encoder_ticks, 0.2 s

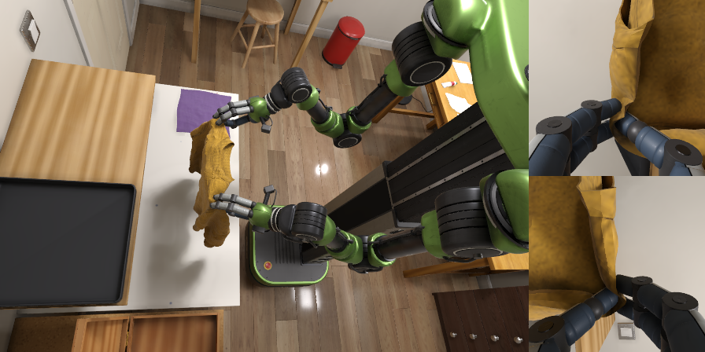R joints -3 -4 139 12 -96 -8, 560 -134 1290, 94 31 -16, 17 0 98, 0, tips 0 -7 145, 12 4 147, -12 4 147. L joints -7 -4 139 9 -95 -5, 559 116 1291, 94 -31 -16, -17 0 -99, 0, tips 0 5 146, 12 -4 147, -12 -6 147. Torso joints 816. Base. Camera 640 366 2041, -24 -40 -89, -97 3 25
2010,2005,3629,2185,959,1958,0,0,-7,145,12,4,147,-12,4,147,1963,2005,3629,2149,964,1990,0,0,5,146,12,-4,147,-12,-6,147,816,0,0,2048

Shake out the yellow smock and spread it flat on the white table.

2006,1951,3649,2182,993,1953,0,0,23,126,12,-20,133,-12,-22,132,1960,1950,3651,2146,998,1987,0,0,-27,124,12,19,133,-12,19,133,816,0,0,2048
